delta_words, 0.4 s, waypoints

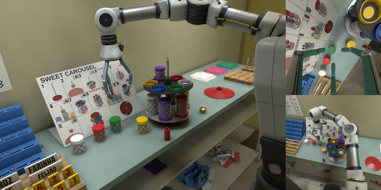R -134 350 816, 0 100 0, 59 0 -80, 65, tips 0 -38 199, 33 20 199, -34 20 199. Base. Camera 527, -3 41 91, 100 6 0

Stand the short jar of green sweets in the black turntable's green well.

R left 18 down 88 near 12 ccw 2 tipleft 1 close 1t500500500i500500500m500500500 B500500500
